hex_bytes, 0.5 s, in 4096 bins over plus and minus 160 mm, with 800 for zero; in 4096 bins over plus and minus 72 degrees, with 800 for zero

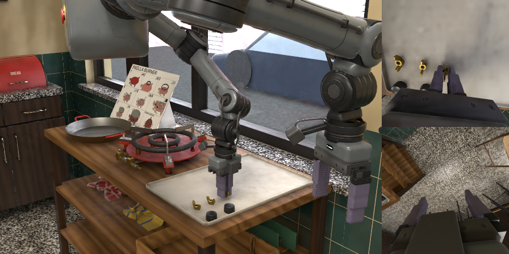R 259 367 717, 0 100 0, 30 0 -95, 94. L 100 606 1256, 0 100 0, 80 0 60, 16. Base. Camera 1484, 0 30 95, 100 1 0

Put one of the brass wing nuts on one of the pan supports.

8008008008008008000008DA8823857FB7F87B9FFF800800800
